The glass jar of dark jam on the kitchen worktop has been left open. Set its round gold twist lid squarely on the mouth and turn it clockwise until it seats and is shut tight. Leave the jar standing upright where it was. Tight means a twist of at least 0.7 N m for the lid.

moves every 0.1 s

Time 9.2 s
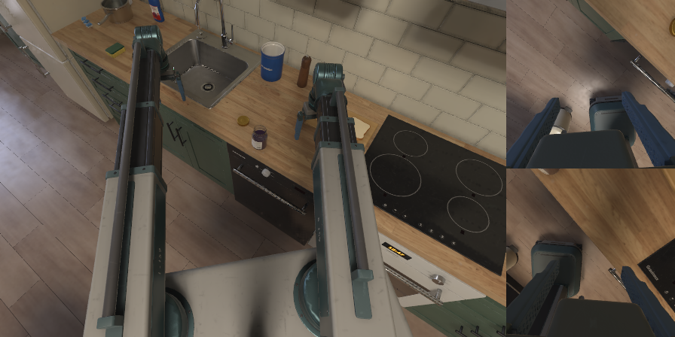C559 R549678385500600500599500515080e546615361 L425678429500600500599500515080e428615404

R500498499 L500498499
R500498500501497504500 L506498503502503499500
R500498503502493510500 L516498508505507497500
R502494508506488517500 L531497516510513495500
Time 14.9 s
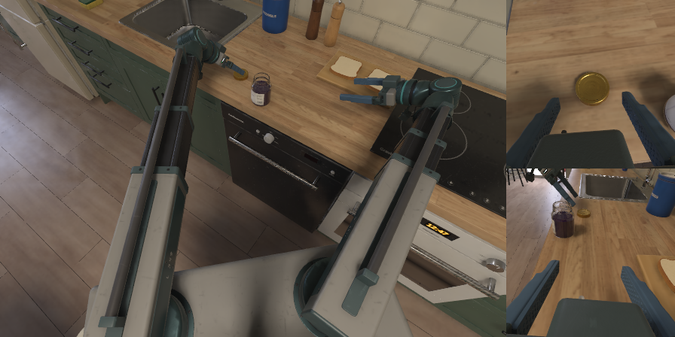C559 R574642404430542558564500577080e602615348 L484662456542575551578500437080e456615398

L505504505497500503500
L508509509494500505500
L510513511491500506500
L510515512489500508500
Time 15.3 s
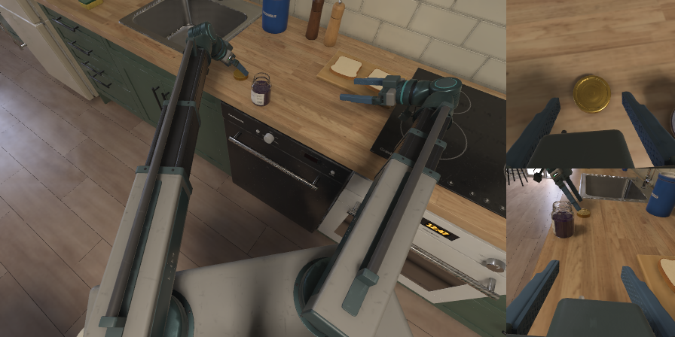C559 R574642404430542558564500577080e602615348 L488667460535583543578500437080e462615406

L509516510489500510500
L507515507488500510500
L504513503487500510500
L501509501490500508500
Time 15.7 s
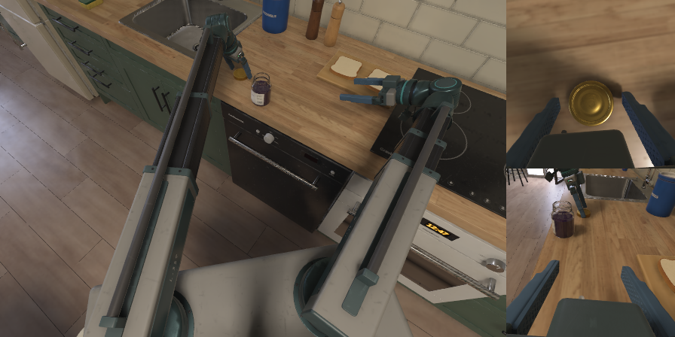C559 R574642403430542558564500577080e602615347 L491674463522593528577500437080e472615419

L500505500493500506500
hold
hold
L499498498
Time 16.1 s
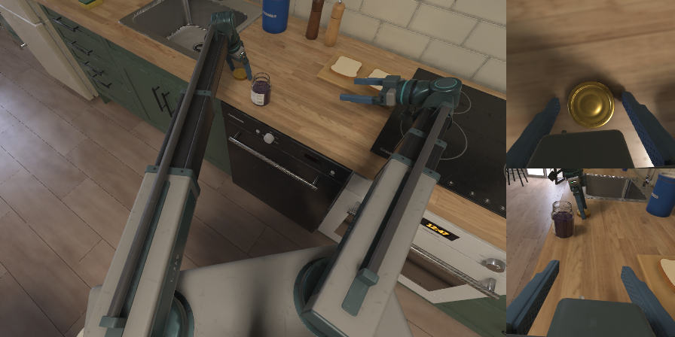C559 R574642403430542558564500577080e602615348 L491675463519595524577500437080e475615423

hold
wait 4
L499498498
hold
L499498499
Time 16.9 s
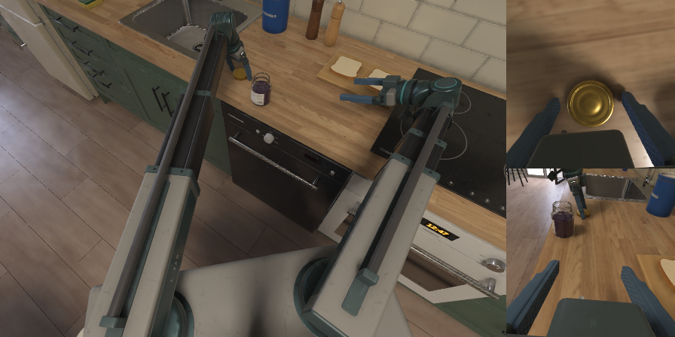C559 R574642403430542558564500577080e602615348 L490675463519595524577500437080e475615423

hold
L499498499500500500460
L499498499500500500460
L499498499500500500460
L500498499500500500460
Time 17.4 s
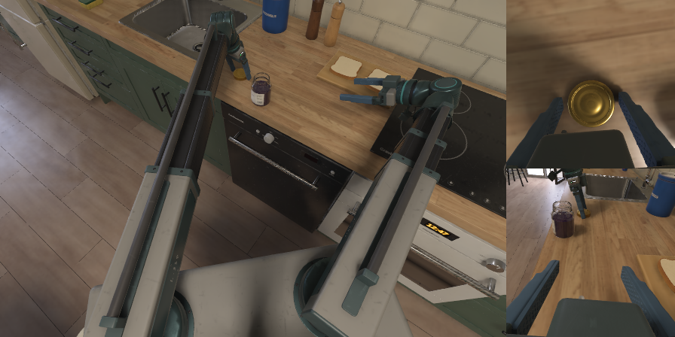C559 R574642403430542558564500577080e602615348 L490675463519595524577500437064e474615423

L500498499500500500460
L500498499500500500490
L499498499500500500490
L499498499500500500490
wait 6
R500494499e501496501 L500494499e500496500
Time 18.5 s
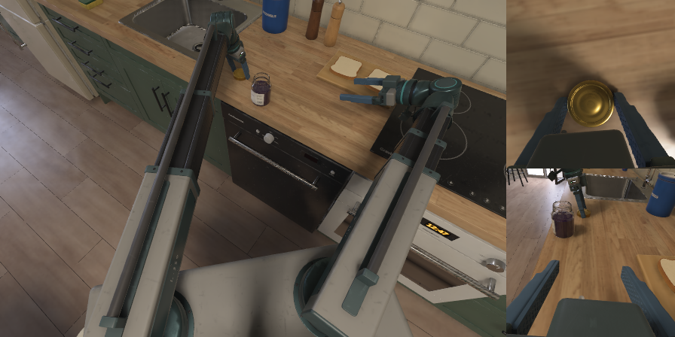C559 R574642404430542558564500577080e602615348 L490675463519595523578500437060e474615423

R500488499e501490501 L500488499e500490500
R499481499e500483501 L500480499e500483500
R499474499e500479500 L499474499e499479499
R499469499e501477500 L499469499e497477497
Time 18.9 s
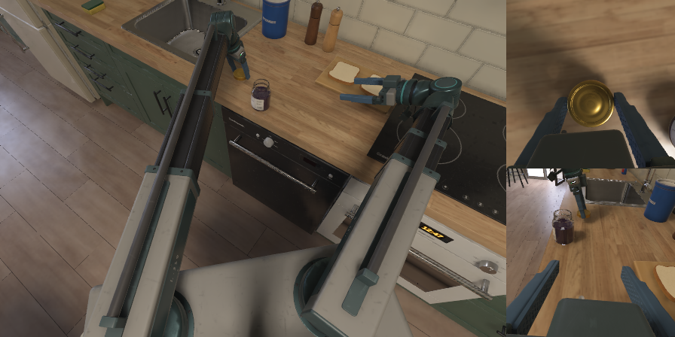C559 R574641404430542558564500577080e602616348 L490675463519595524578500437060e475616423

R499469498e502478499 L499468499e497478497
R499472498e501478500 L499470499e499478498
R499473499e501478501 L499471499e500478500
R499474499e501478501 L500471499e500478500
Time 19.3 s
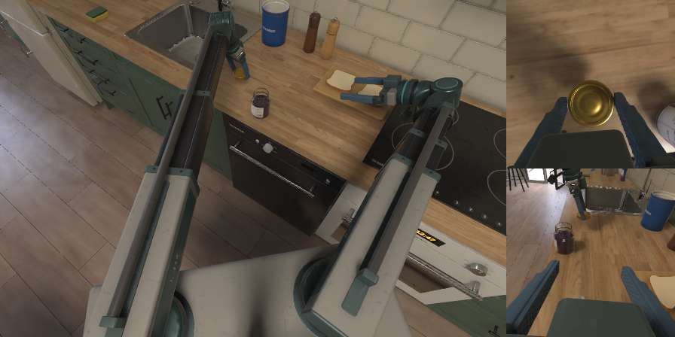C559 R574641404430541558564500577080e603616347 L490675463520595524578500437060e474616423

R499473499e501478501 L500470499e499478499
R499473499e501478501 L499470499e499478499
R500473499e501478501 L499470499e499478499
R500475499e500478501 L499473498e500478500
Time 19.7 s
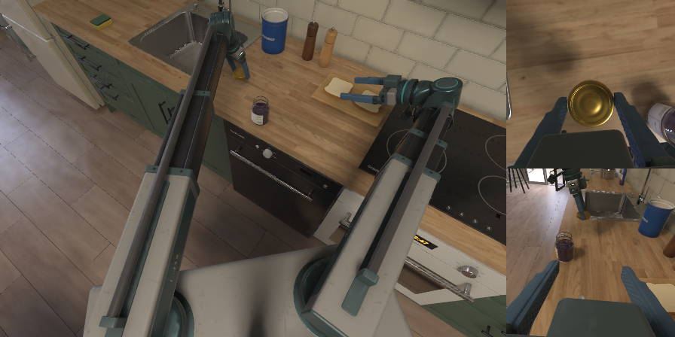C559 R574641404430541558564500577080e603616347 L490675463520595524578500437060e474616423

R499481498e499479501 L500478498e502479503
R499489498 L500487499
R499496499
hold
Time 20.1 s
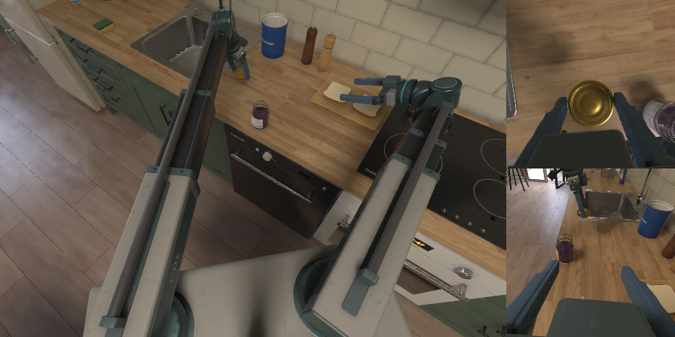C559 R574642404430542558564500577080e602615348 L490675463519595523577500437060e475615423

hold
hold
L501498500500493499500
L502498501500485499500
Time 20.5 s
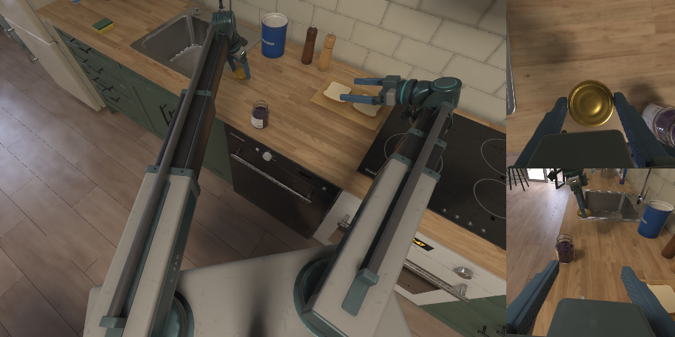C559 R574642404430542558564500577080e602615348 L491675463518595524582499442060e475615423

L505498501501474500500
L506498500501465501500
L506498495500457500500
L505498490500453500500
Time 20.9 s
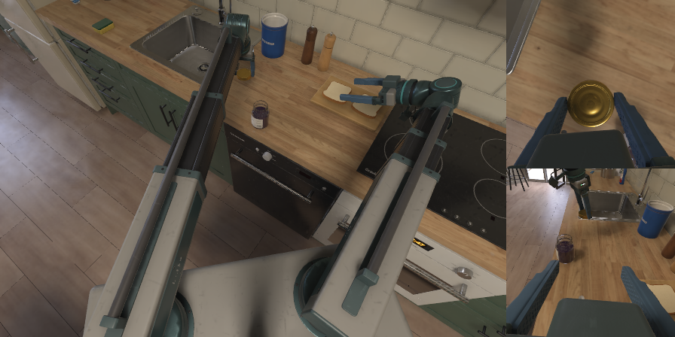C559 R574642404430542558564500577080e602615348 L493675463502595530600500493060e485615420

L504498484501452500500
L505498478501451500500
L507498472500451500500
L509499467500451500500
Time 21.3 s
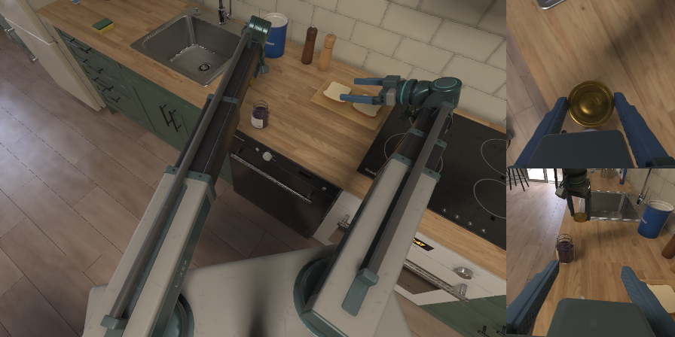C559 R574642404430542558564500577080e602615348 L496675453482595524580500560060e498615414

L513499461500451500500
L516499457500452500500
L518498457501454500500
L519499460501459500500
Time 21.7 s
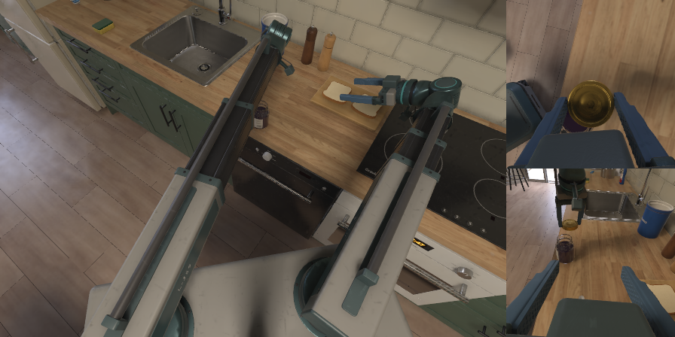C559 R574642404430542558564500577080e602615348 L503675436470595508523499597060e511615408

L517499469500469499500
L512499479500480499500
L506499489500490500500
hold
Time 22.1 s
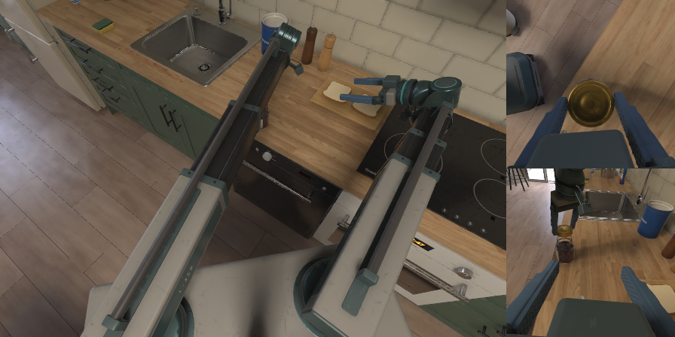C559 R574642404430542558564500577080e602615348 L508675428470595500498499600060e516615405

hold
hold
R499500498 L499501498
R499507498e501509500 L499508498500500500500e500509501
R499515499e501517501 L499515499e500517501
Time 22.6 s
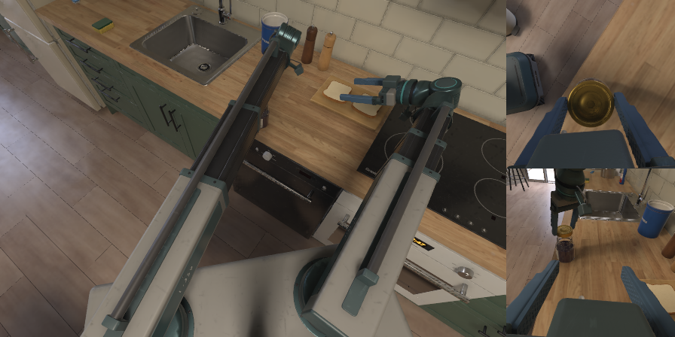C559 R574642404430542558564500577080e602615348 L508675428470595500498499600060e516615405

R499519499e500521501 L499519500e500521502
R499517499e500519501 L499518499e500519501
R499510498e500513500 L499511498e500513500
hold
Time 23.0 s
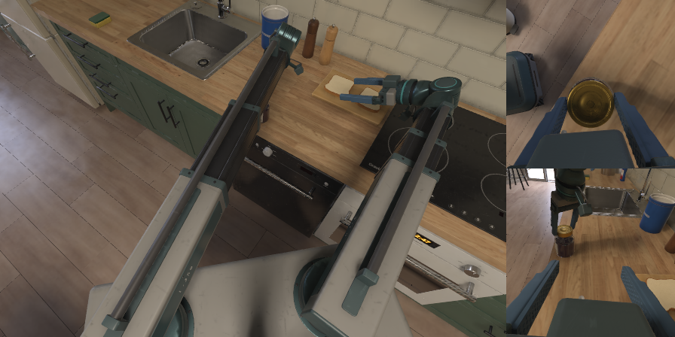C558 R574641404430542558564500577080e602615348 L508675428469595500498499600060e517615405

hold
hold
hold
L499500500500506499500
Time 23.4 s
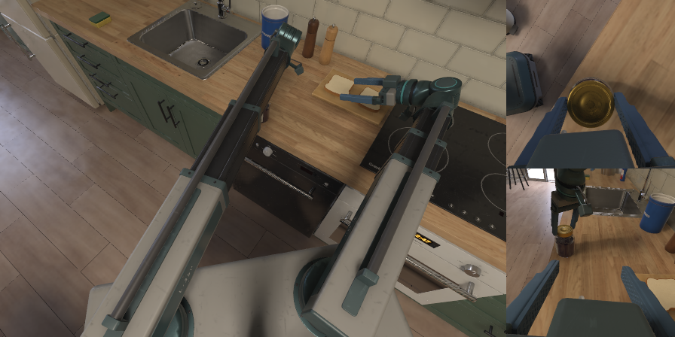C558 R574641404430542558564500577080e602615348 L508675428469595500499499600059e517615405

L499500500499513499500
L499501500499524498500
L499501500499534497500
L499501499498543497500
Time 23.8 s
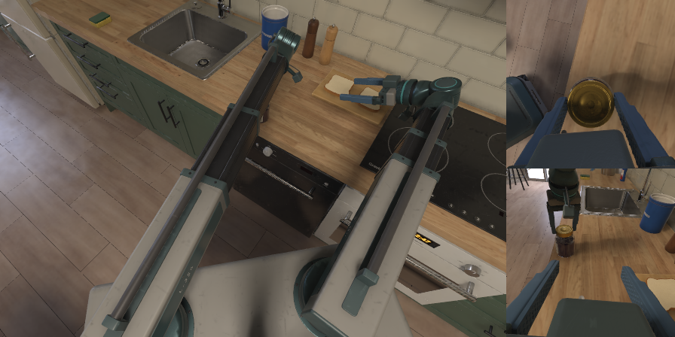C558 R574641404430542558564500577080e602615348 L508675429473595512537499593060e515615400

L498502499498548498500
L498502498498551499500
L498502498497551499500
L498502497497552500500
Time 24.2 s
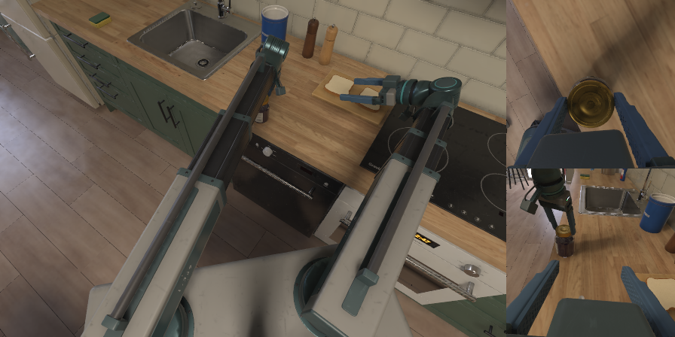C558 R574642404430542558564500577080e602615348 L508675429489596526590499544060e507615391

L497502497497552500500
L497502497497552501500
L496502497497551502500
L495502499497551502500
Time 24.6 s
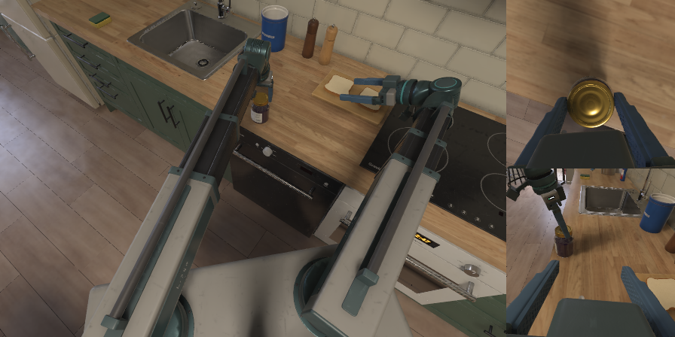C558 R574642404430542558564500577080e602615349 L509675429509596526595499470060e496615389

L495502499498552503500
L495503499498552503500
L494503500499551503500
L494503500499552504500
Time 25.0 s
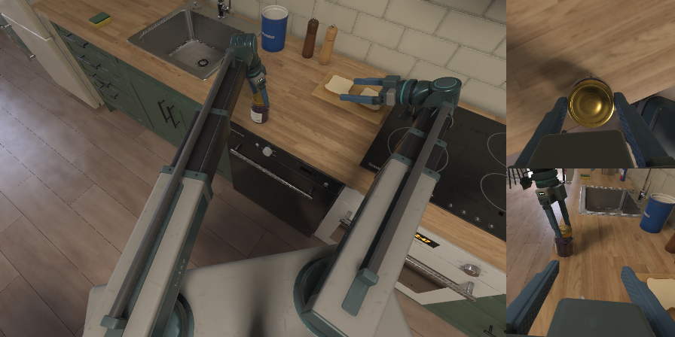C558 R574642404430542558564500577080e602615349 L509675429524596512549499413060e488615395

L493503501500552504500
L493503501500551504500
L493503502501551503500
L494503503501552503500
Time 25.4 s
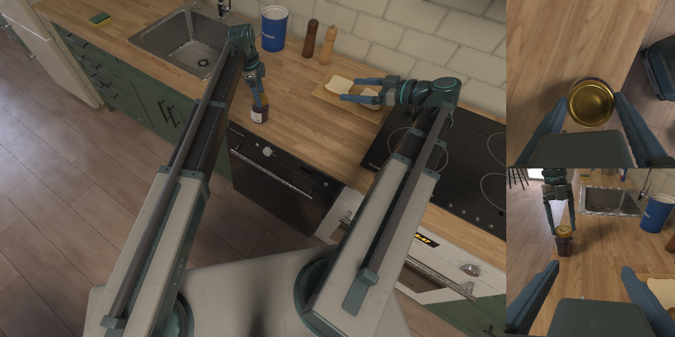C558 R574641404430542558564500577080e602615349 L509675428525597494476500403060e487615407

L494503503501552503500
L494503503502552503500
L494503504502550503500
L494503504502546502500
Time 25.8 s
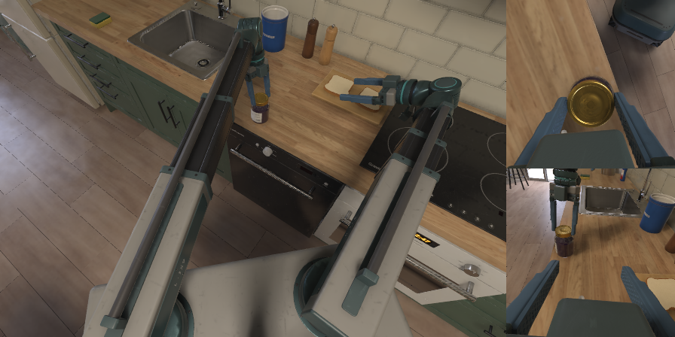C558 R574641404430542558564500577080e602615349 L509675428513597480417500445059e493615416

L494503505502539502500
L495503505502529501500
L496503505502519501521
L498503505502510501500
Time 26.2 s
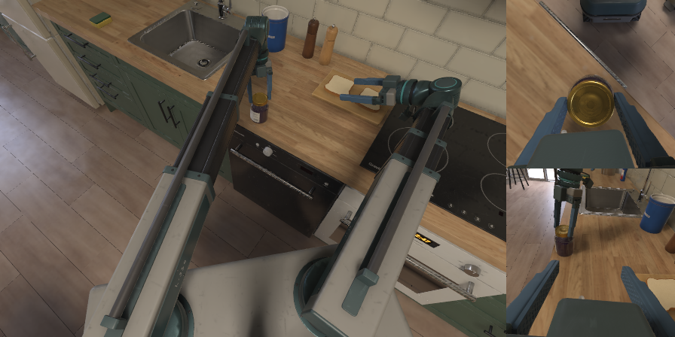C558 R574641404430542558564500577080e602615349 L508676428505597478402500479059e497615418

hold
hold
hold
hold
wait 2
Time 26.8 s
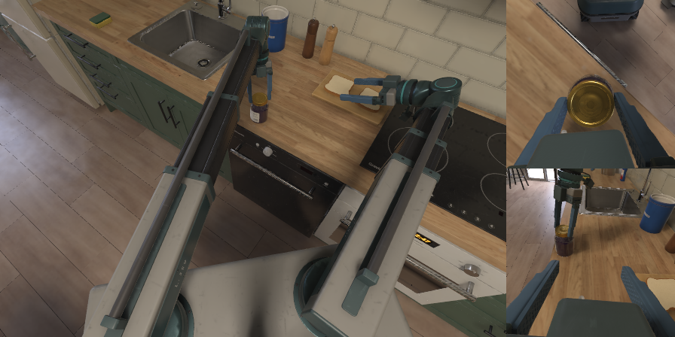C558 R574641404430542558564500577080e602615349 L508676428504598478402500480062e498615418

hold
hold
hold
hold
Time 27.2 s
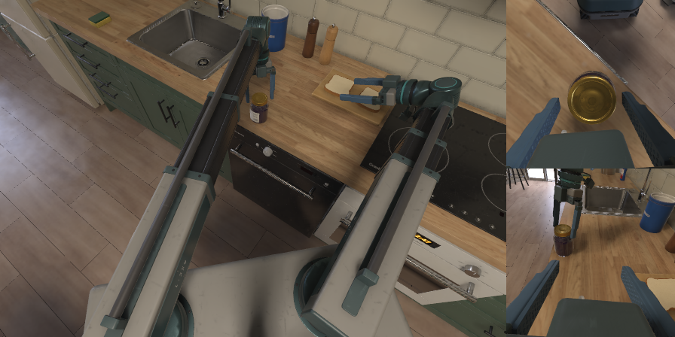C559 R574642404430542558564500577080e602615348 L508676428504598479402500480080e498615417

R499498499
hold
hold
R490498505501497500500 L499497499496495499500
R478498511501495500500 L500494498492488497500
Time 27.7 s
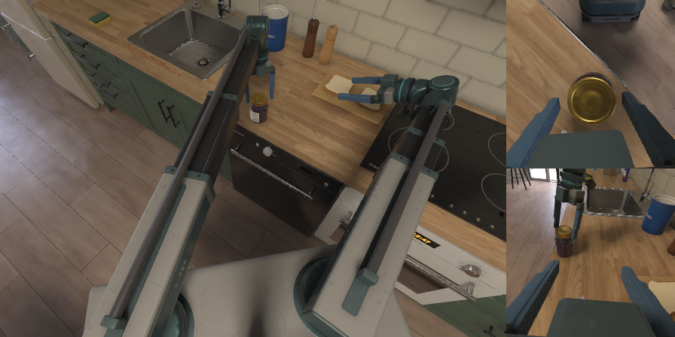C558 R571642405429542556562500579080e602615349 L508676428506597476403500475080e497615418

R463498519500492500500 L500490499487480494500
R452498523500489500500 L500484498484474492500
R445498525500488500500 L497480499482471490500
R442498523500488500500 L495476499483470488500
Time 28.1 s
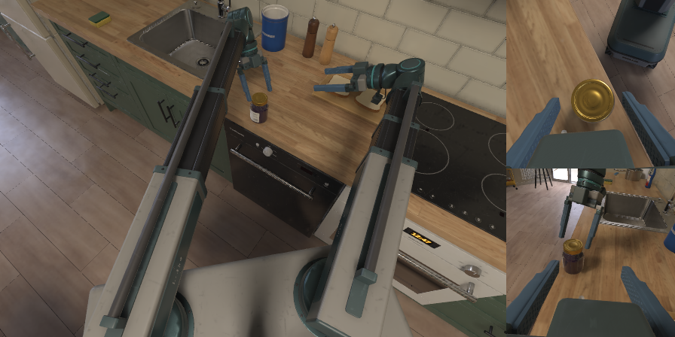C559 R551642416421542544549500587080e591615364 L508670428530587461420500440080e486615427

R441498520500488500500 L492474501484471486500
R441497518500488500500 L489472503487472485500
R441497515501489500500 L485472505489474485500
R443497512501490500500 L482473505491477486500
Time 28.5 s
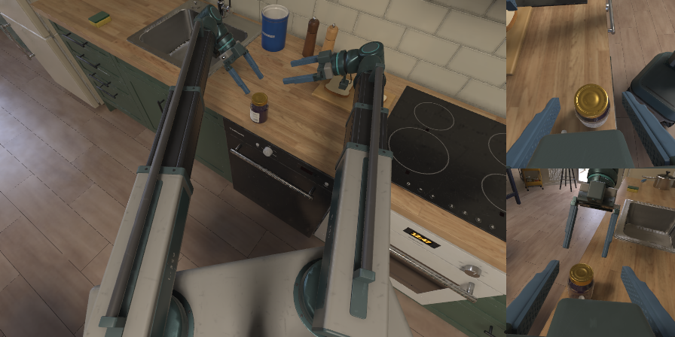C559 R526642424414542530533500594080e574615380 L503659430562570464450500414080e464615427

R455498508500492500500 L484478505494482489500
R470498505500494500500 L489484504497488492500
R485498501 L495490502499494496500
hold
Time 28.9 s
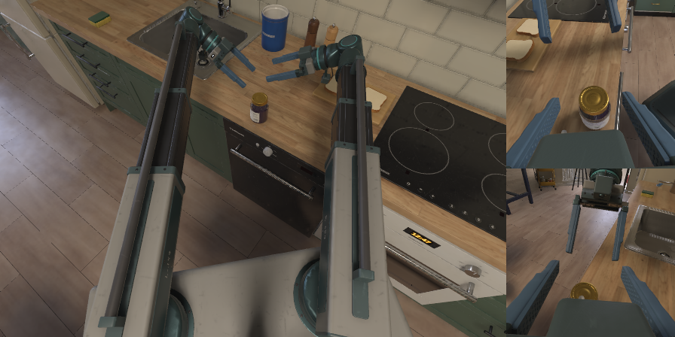C559 R515642426413542524526500597080e564615387 L499654432573562471464500407080e452615424

hold
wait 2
R500498499 L499498498500500500500
R499499499 L499499498
R499504499e500507502 L499504499e500507501
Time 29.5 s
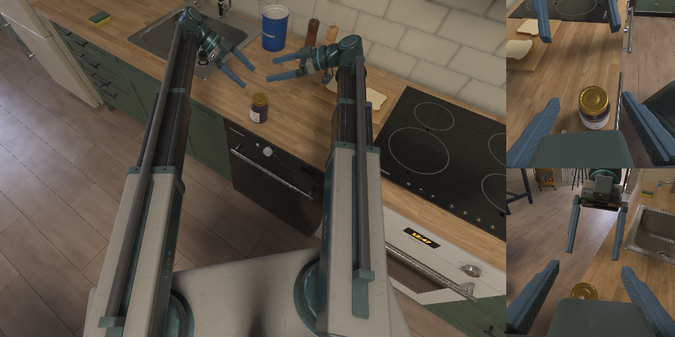C559 R515642426413542524526500596080e564615387 L499654432573562471464500407080e452615424

R500512499e500514502 L500512499e500514502
R500519499e500520502 L500519499e501520501
R500524499e499522502 L500524499e502522500
R499527499e498523502 L500527499e503523500
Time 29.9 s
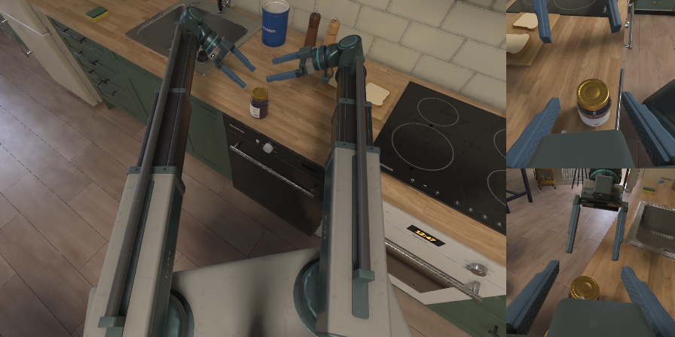C559 R515642426413543524526500596080e564615387 L499654432573562471464500407080e452615424

R499526499e499522502 L500526499e502522500
R500524499e500522502 L500524499e501522501
R500523499e500522502 L499523499e500522501
R500523499e500522502 L499523499e500522501
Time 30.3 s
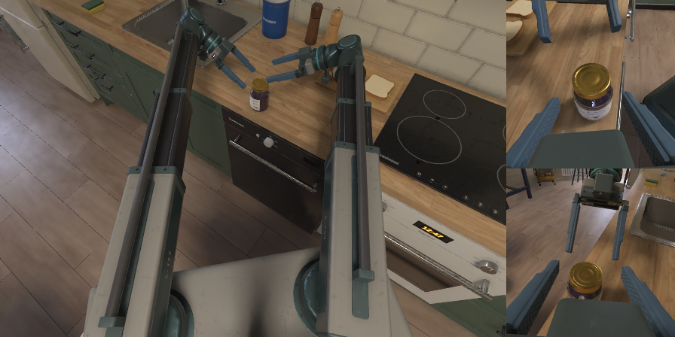C559 R515643426413544524526500596080e564615387 L499655432572563472464500407080e453615424

R500522499e500522501 L499522499e500522501
R500523499e500522501 L500523499e500522501
R500523498e500522501 L500523499e501522501
R499521498e500522501 L500522499e500522501
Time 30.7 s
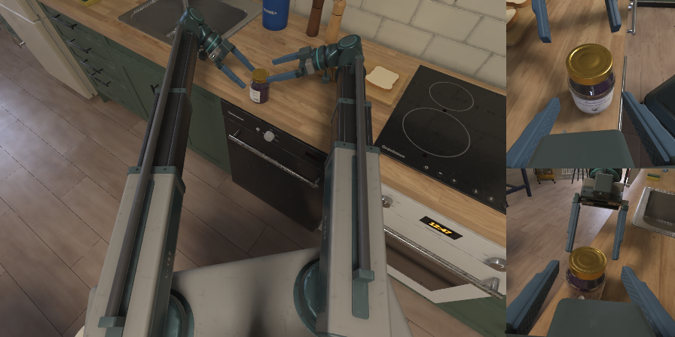C559 R515643426413544524526500596080e564615387 L499655432572563472464500407080e453615424

R499517499e501522501 L500517499e498522502
R500510499e501515502 L499510499e498515502
R500503499 L499503499
hold
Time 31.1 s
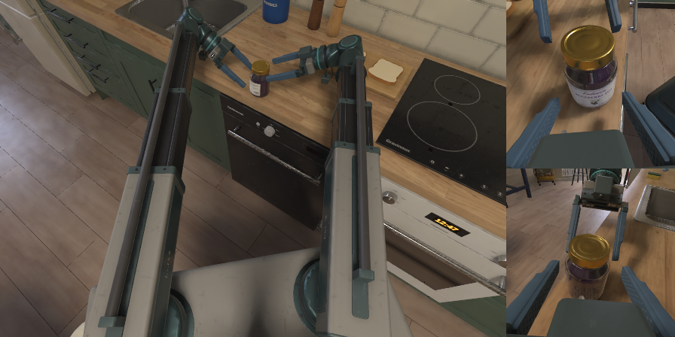C559 R515642426413542524526500596080e564615387 L499654432573562471464500407080e452615424

hold
hold
R493498500 L506498496
R485497500 L513498492
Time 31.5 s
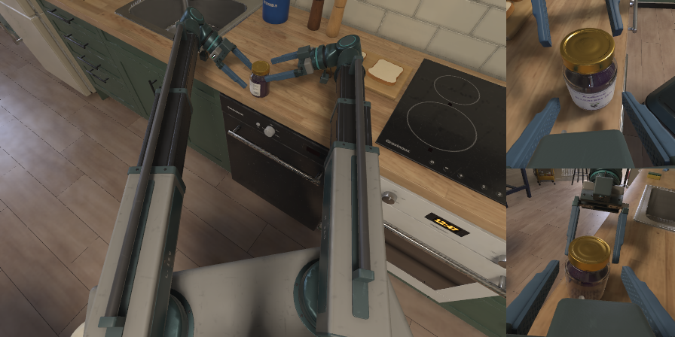C559 R513642426413542524526500596080e563615387 L500654431573562471463500407080e453615424

R478497502500500501500 L520498489
R476497503 L523498489
R478497504 L521498490
R482497503 L517498492
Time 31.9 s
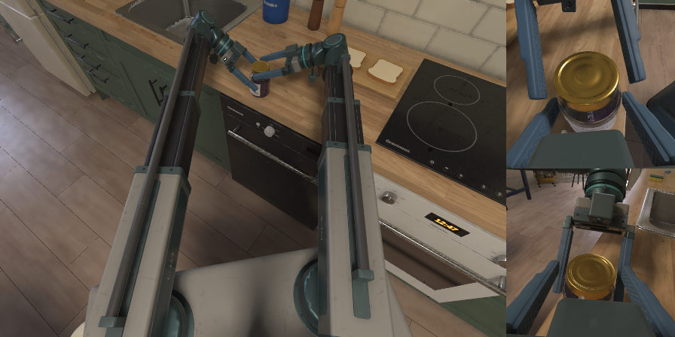C559 R504641428412541524526500597080e555615388 L509654427573562471463500407080e461615419

R490498501 L509498495
hold
hold
R500498499500500500460 L500498499500500500460
R500498499500500500460 L500498499500500500460
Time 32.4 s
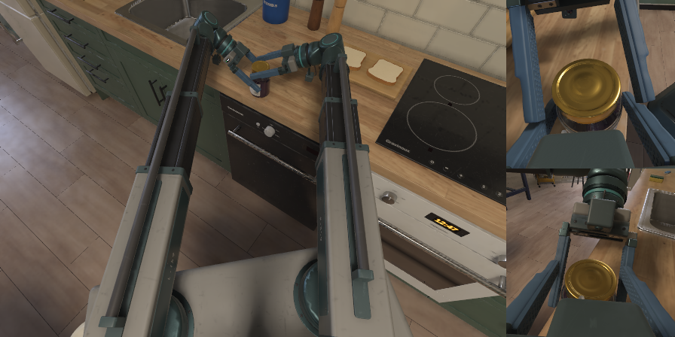C559 R503641429412542524526500596080e553615389 L511654426573562471464500407080e463615418

R500498499501500500460 L499498499500500500460
L499498499500500500460
R500498499500500501460 L499498499500500500490
R499498499500500501460 L499498499500500500490
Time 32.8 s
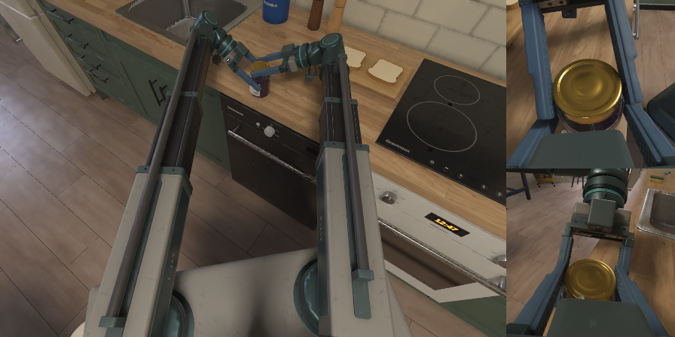C559 R503641429412541524526500596060e553615389 L511654426573562471464500407071e463615418

R500498499500500500490 L499498499500500500490
R500498499500500500490
R500498499500500500490
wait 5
R500498499500503500500
R500498499500506501500
R500498500500511501500
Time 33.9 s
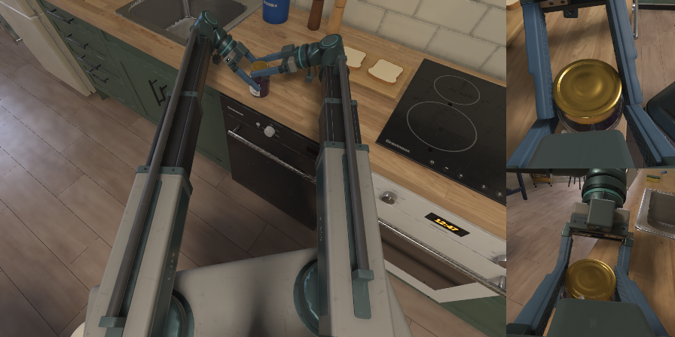C559 R503641429413541527530500596060e553615387 L511654426573562471463500407071e463615419

R501498500500515501500
R501497500500517501500
R501497501500518501500
R501498501500519501500
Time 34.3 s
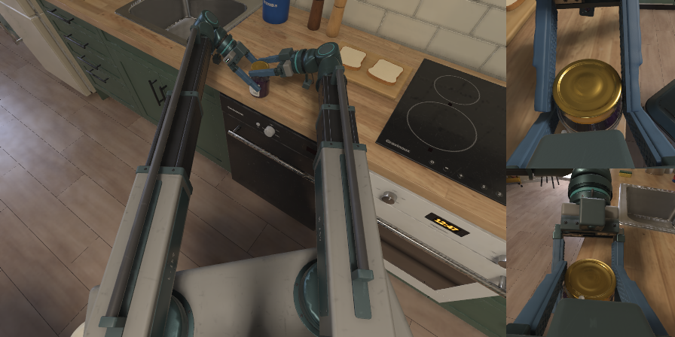C559 R503641429421542544549500587060e549615377 L511654426572562469461500408071e463615419

R501498500500520501500
R501498500500520501500
R502497500500519501500 L501498501500496500500
R502498500500517501500
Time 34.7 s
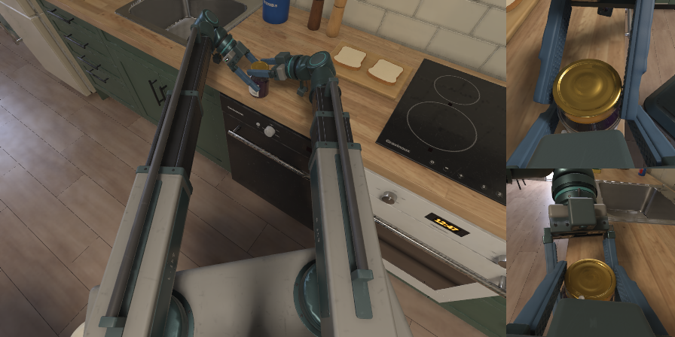C559 R503641430432541561567500575060e544615367 L510654425572562467458500409071e463615420

R501498499500514500500
hold
hold
hold
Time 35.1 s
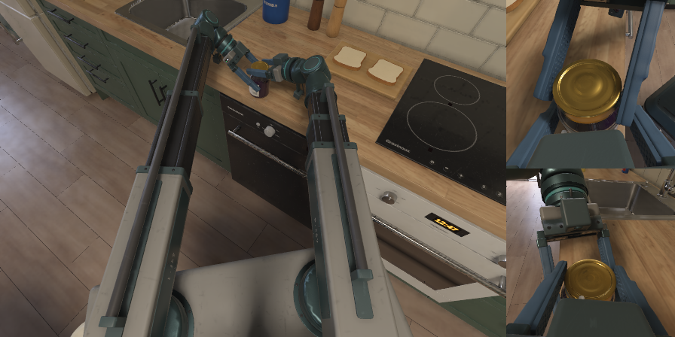C559 R504641430437541566573500569060e541615364 L511654425572562468459501409071e463615420

R500498498500505500520 L501499502500494500510
hold
hold
hold
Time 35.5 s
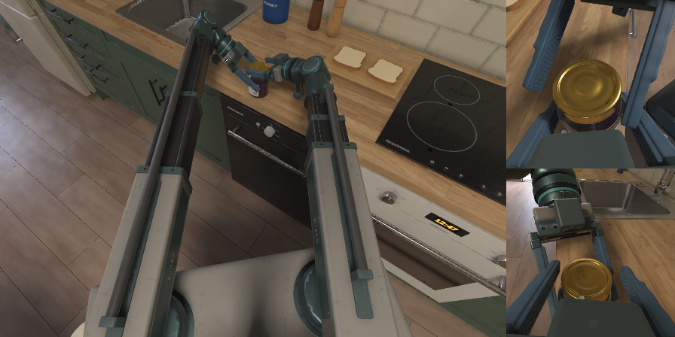C559 R504641431440541568575500566079e541615363 L510654426573562471462501407079e462615419

hold
L503499500
R501499494500500500500 L498499502
R506498488 L490498504
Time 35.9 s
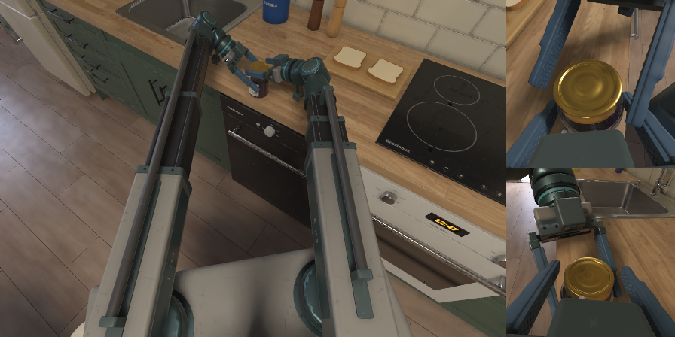C559 R505641430440541569576501565079e540615362 L510654426573562472463501407080e462615418

R515496478501499501500 L477497509499500499500
R523493471503500501500 L467494512498500498500
R527490469504500503500 L463490514498500496500
R527486468505500504500 L462486514498500493500
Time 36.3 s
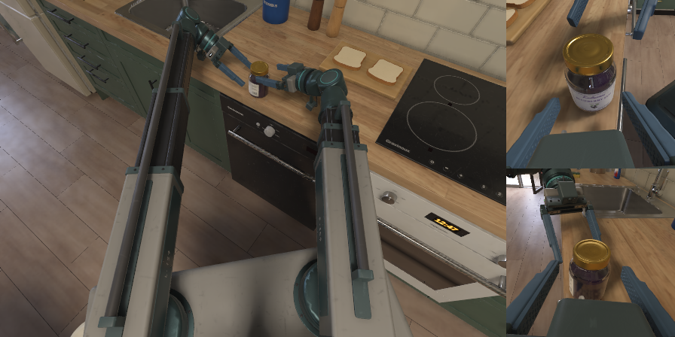C559 R514638418439536570576500565080e548615351 L496651432576558470464500407080e450615424

R524484472506500505500 L466485512497500493500
R518484478505500505500 L473486509497500494500
R512488486504500504500 L483489505498500495500
L493494501
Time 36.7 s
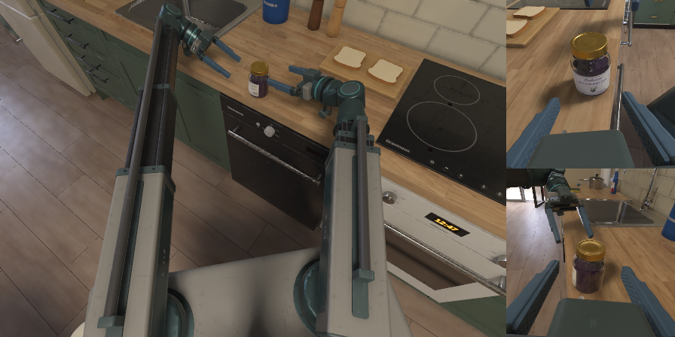C559 R521633410437528573576500565080e555615340 L486647436581550469464500407080e437615430

L498497499
hold
R500499499
hold
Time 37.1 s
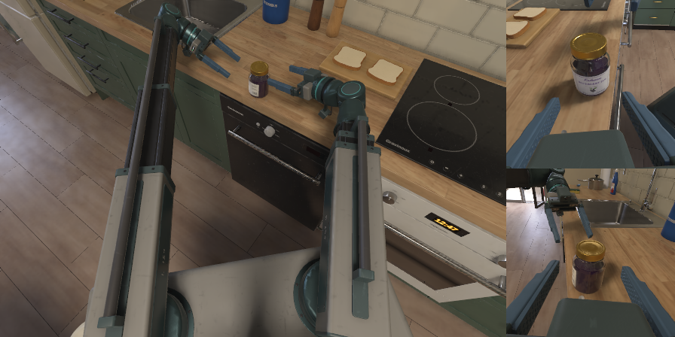C559 R521633410437528573576500565080e555615340 L486647436581550469464500407080e437615430

hold
hold
hold
